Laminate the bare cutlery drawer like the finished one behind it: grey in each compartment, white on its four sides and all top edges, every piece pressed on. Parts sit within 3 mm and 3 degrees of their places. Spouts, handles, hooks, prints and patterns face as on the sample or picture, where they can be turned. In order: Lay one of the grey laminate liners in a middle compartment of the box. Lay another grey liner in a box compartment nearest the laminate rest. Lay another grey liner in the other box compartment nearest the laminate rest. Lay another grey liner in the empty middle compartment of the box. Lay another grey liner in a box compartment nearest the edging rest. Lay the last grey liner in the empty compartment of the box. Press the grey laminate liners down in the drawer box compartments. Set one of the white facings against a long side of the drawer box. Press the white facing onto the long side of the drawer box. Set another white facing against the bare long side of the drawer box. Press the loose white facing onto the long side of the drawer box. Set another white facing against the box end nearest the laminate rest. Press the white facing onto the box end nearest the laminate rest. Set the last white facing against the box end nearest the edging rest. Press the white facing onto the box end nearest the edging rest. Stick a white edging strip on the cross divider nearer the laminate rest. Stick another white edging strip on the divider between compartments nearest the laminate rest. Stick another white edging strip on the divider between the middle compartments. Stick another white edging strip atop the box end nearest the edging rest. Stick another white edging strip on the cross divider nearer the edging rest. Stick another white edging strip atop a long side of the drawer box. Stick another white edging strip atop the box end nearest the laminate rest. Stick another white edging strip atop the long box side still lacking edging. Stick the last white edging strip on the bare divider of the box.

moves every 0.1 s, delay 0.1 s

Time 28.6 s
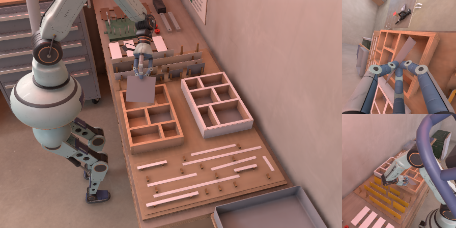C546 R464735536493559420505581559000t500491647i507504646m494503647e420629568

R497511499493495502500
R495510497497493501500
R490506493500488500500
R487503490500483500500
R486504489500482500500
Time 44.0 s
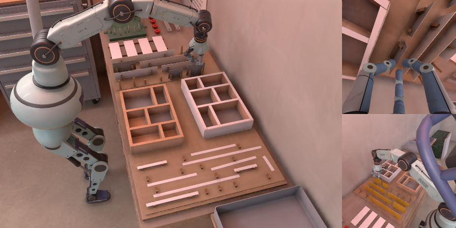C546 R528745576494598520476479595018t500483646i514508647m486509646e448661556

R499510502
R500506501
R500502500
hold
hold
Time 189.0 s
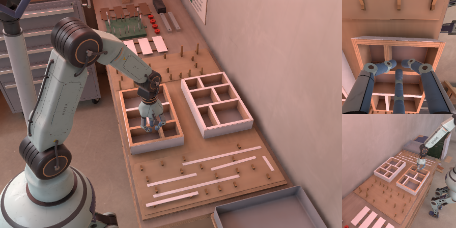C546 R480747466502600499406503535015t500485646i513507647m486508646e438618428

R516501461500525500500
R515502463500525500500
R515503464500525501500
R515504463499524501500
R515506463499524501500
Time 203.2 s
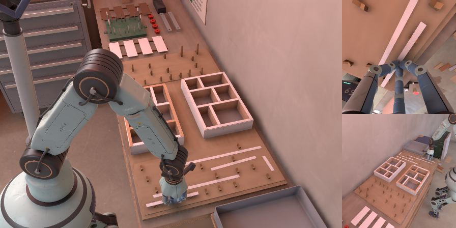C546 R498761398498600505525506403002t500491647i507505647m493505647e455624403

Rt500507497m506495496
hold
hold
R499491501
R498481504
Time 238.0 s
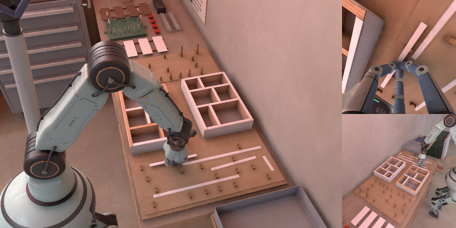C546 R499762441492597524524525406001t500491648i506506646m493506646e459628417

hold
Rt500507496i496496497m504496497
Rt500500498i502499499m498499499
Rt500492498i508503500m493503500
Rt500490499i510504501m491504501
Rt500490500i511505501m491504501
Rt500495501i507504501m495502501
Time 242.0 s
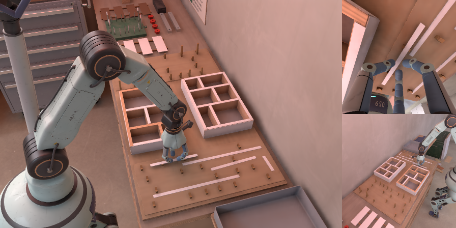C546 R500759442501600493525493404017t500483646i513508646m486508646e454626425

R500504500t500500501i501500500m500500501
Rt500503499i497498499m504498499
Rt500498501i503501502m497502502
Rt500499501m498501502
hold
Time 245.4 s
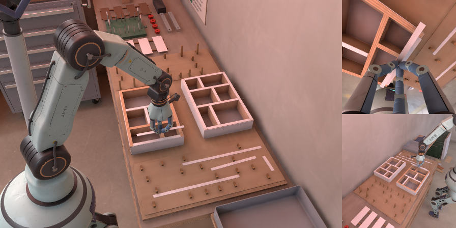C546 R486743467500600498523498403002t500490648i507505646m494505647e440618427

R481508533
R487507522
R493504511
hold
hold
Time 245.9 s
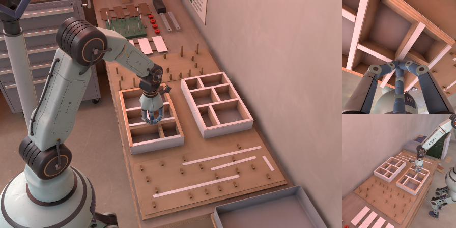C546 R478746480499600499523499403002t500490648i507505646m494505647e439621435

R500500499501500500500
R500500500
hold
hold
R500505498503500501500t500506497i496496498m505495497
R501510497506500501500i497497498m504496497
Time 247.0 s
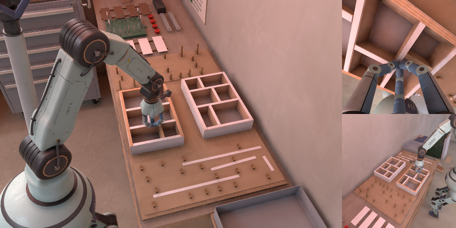C546 R478751479499600507523507403002t500490647i507505646m494505646e441621434

R500503500
Ri498497499
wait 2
R500501500
R500500500
R500499500
R500498500
hold
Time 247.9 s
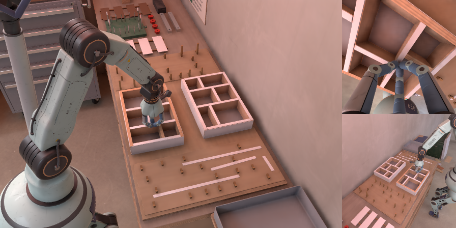C546 R478750479499600507523507403002t500490647i507506646m494505647e441621434

R500499500
Rm503497498
hold
Rt500504498
R500499501498500499500
R499498501496500499500
R499501501496500499500
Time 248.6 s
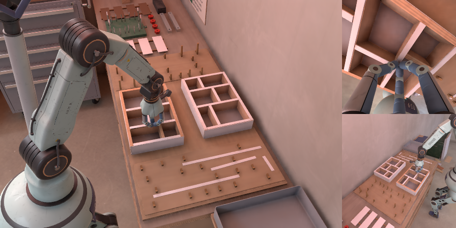C546 R478750480499600505523505403002t500490647i507506646m494505647e441621435

R500505500
R500506500
R500506500
R500506500
hold
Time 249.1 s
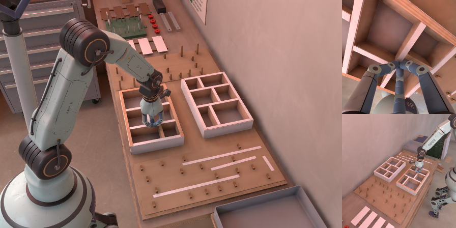C546 R478751480500600502523502403002t500491647i507506647m494506647e441622436

hold
R500506499
hold
R500505499
R500503499
R500502499
R500500499
R500499500
R500498500
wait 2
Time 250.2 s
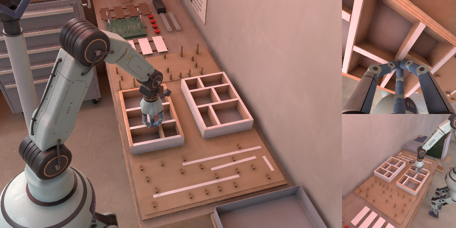C546 R478750479500600502523502403003t500490647i508506647m494506647e441622435

hold
Rt500503498i498498498m502497498
Rt500499499i502500499m498499499
Rt500496500i505501500m494501500
Rt500494500i506502501m493502500
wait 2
Ri501501500
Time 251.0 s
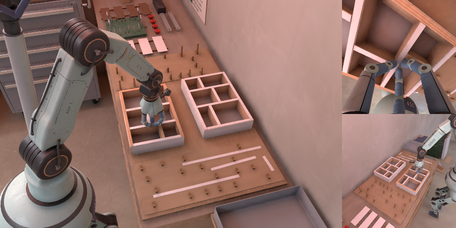C546 R478750480500600502523502403014t500485646i513507647m487507646e441622435

hold
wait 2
R500496498
R501491495
R503491487
R506496477
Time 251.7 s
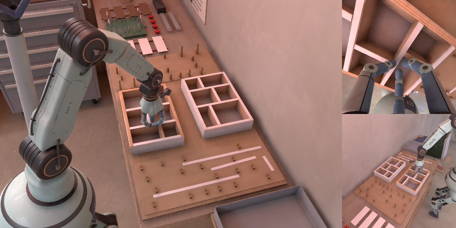C546 R479748478500600502523502403015t500485646i514508647m487508647e439620433

R509499470499500500500
R509500468498500500500
R507502473
R505505480
R503507487499500500500
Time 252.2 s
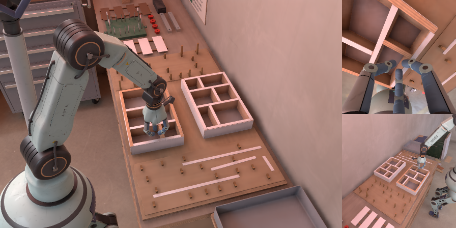C546 R482747464500600501523501403015t500485646i514508647m487508647e439618427

R502507495
R500507499
R500507500
R500506500
hold
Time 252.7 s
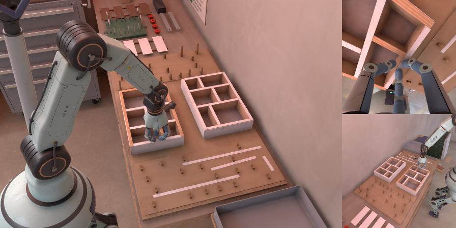C546 R483750461500600500523500403014t500485646i513507646m487507646e441619427

hold
R500497501
R504490500
R519489497
R535494494
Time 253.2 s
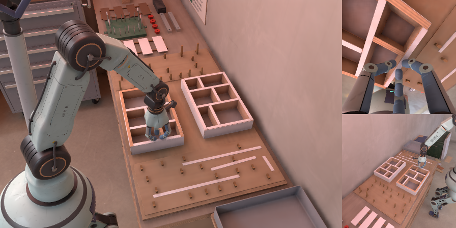C546 R486747460500600500523500403015t500485646i514508647m486508646e441619426

R546498492
R551499491500499500500
R552500490
R551501491
R552502491
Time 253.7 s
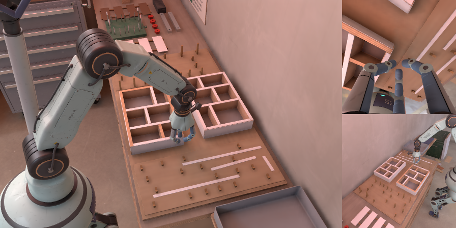C546 R510747456499600500524501403015t500485646i514508647m486508647e451625427

R552504491
R551507491
R549510491
R547515491499499499500
R542519492
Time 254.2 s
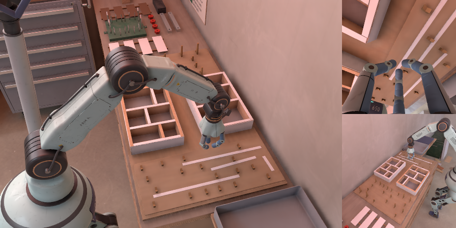C546 R537751450499600500524501403015t500485646i514508647m486508647e467638427

R532519495
R520514497
R509507498
hold
hold
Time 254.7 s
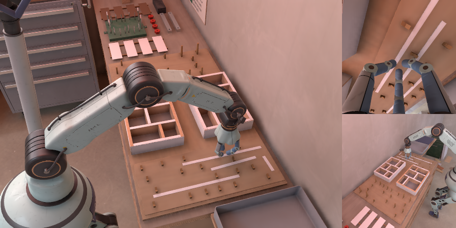C546 R550758448499600500525500403015t500485646i514508647m486508647e478651427

hold
hold
R500506500
R500511500
R500512500
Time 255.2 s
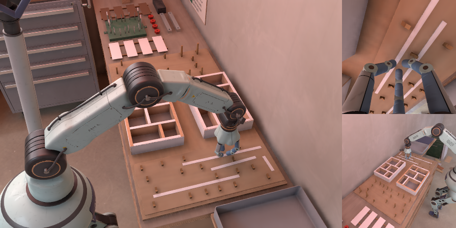C546 R549760448500600500525500403015t500485646i514508647m486508647e478652427

R500510500500500499500
R500508500
R500506500
hold
hold
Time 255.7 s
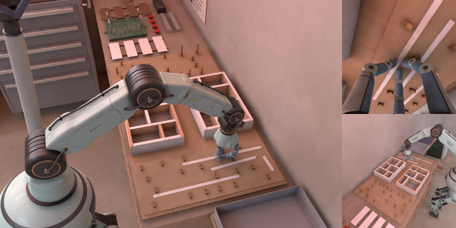C546 R550763448500600500525499403015t500485646i514508647m486508646e479654427

R500501500
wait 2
Rt500504500i496498500m504498500
hold
Rt500505500i496497500m504498500
Rt500505500i495497500m504498500
Ri499500500m504497500
Rm505497499
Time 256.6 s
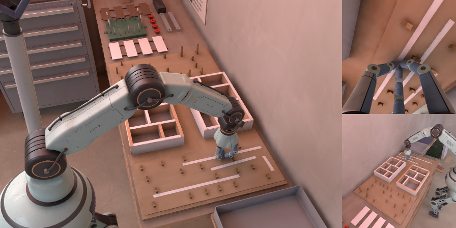C546 R550763448501600500525499403006t500490647i510506647m490506647e479654427

Rt500499500m505496499
Rt500502499i498498499m502498499
Rt500506497i492495496m507495495
Rt500511495i487492493m512492492
Rt500513494i486490491m514490490
Ri487490491
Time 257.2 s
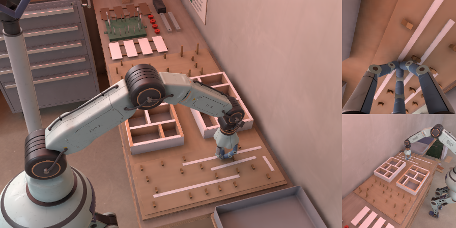C546 R549763448500600500525500403002t500491647i506506646m494506646e479654427

Rt500512493
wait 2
R500499500
R500497500
R500496500
R500498500
hold
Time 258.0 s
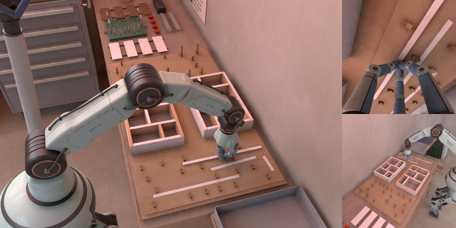C546 R549762448500600500525499403001t500490647i506506646m494506646e479653427

hold
R499490501500499500500t500512494i489491492m511491492
R496478502500498500500
R486468506500494500500t500511494i490492493m510491493
R475465511500489500500t500511494m510492493
R465471515500485500500i491493494
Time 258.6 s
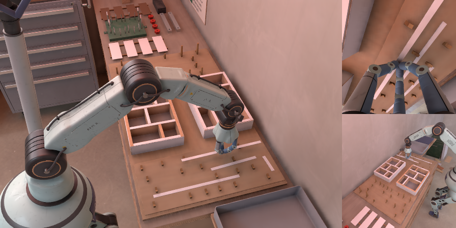C546 R547754449501600500529500404001t500490647i506505646m494505646e475647427

R460481517500483501500t500511495
R459489518500482501500
R459493519500481501500m509492494
R459496518500481501500
R458497519500481501500
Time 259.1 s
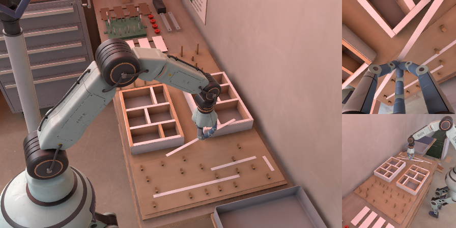C546 R526744458501600500557500418001t500490647i506505646m494505646e461633429

R458498519500482500500
R459499518500482500500
R460499517500482501500
R460499518500481501500m509493494
R460500518500481501500
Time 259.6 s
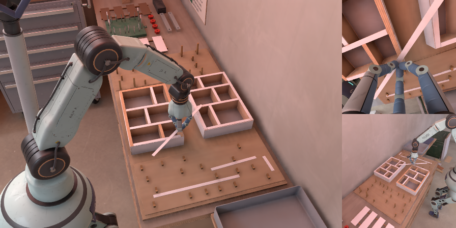C546 R504743469501600500582499443001t500490647i506505646m494505646e449625431

R460501517500482501500
R461501517500482501500
R461501517500482500500
R461502518500482500500
R461502518500481501500
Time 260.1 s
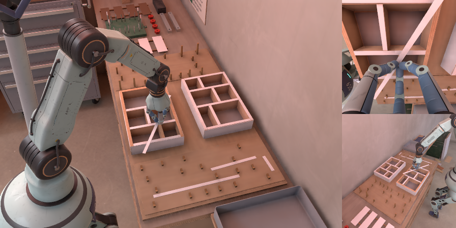C546 R483744478501600500597499474001t500490647i506505646m494505646e440620433

R460502518500481501500
R459503518501482501500
R457504519501482501500
R457505518500484501500
R465504515500487500500
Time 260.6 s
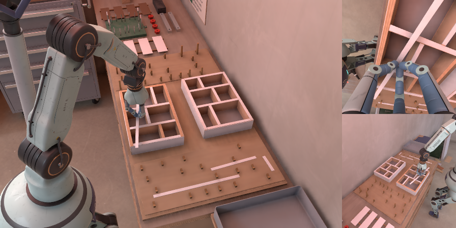C546 R459745490500600500599500512001t500490647i506505646m494505646e431619438

R476503511500491500500
R488502506500495501500
hold
R500500500
hold
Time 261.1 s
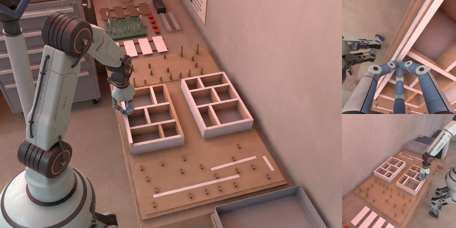C546 R450747494500600499597500523001t500490647i506505646m494505646e429619440

hold
R501504499500500504500t500509495i494494495m507494495
R501509499499500508500t500508496i495495497m506495497
R501510500t500507496i496496497m504495497
R501509500499500502500t500506497i497496498m504496498
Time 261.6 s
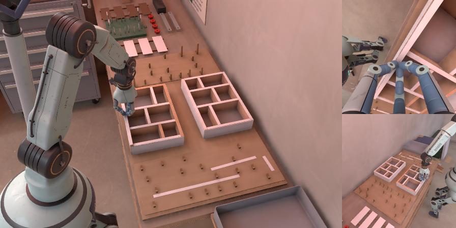C546 R450749493493600499597507523002t500490647i506505646m494505646e431620441

R500507500m503496498
R500506500t500505497i497497498
Rt500505498i498497499
Rm502496498
R499503500
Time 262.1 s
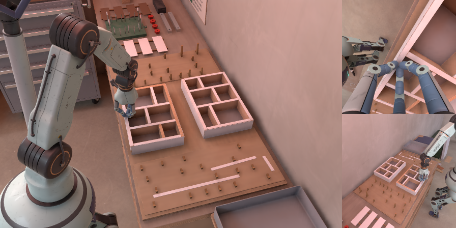C546 R450751493492600498597508523002t500490647i507506646m494506646e433622443

R499501500t500504498
R499500499m502496498
R499499499
hold
R500499500
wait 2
Rt500503499i499497499m501497499
Rt500499499i502499499m498499499
Rt500496500i505501500m495501500
Rt500494499i506502500m494502500
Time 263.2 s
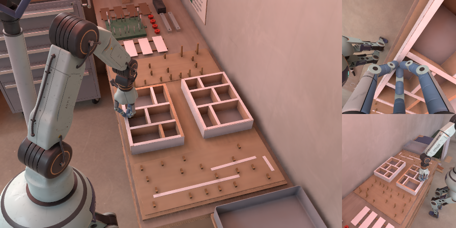C546 R450750493492600498597508523005t500489646i508506646m492506646e433621443

Rt500495500i506502501m494502501
Ri503501500
Rm498500500
hold
R501496499
R503490498500501500500
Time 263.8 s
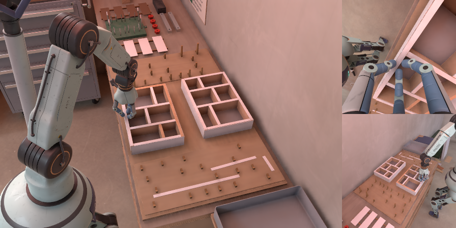C546 R450750493492600498597508523015t500485646i513508646m486508646e432621442

R513488494500505500500
R528493486500511499500
R539499481500515499500
R544501478500517499500
R545501477500518499500
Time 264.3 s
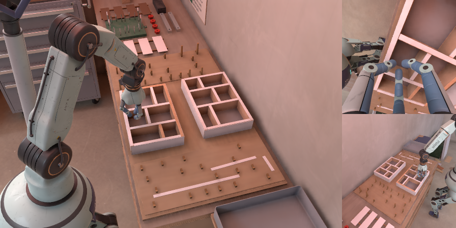C546 R461747488493600500599507509015t500485646i513508646m486507646e435620438

R545500477500518499500
R545500478499518498500
R545500477499518498500
R545500478499518499500
R544500478499518499500
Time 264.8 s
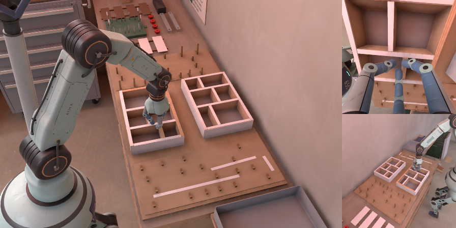C546 R487747474495600502596506472015t500485646i513508646m486507646e445623432

R544501478499518498500
R543501479499517498500
R543501479499517499500
R542502479499518499500
R542503479499518498500
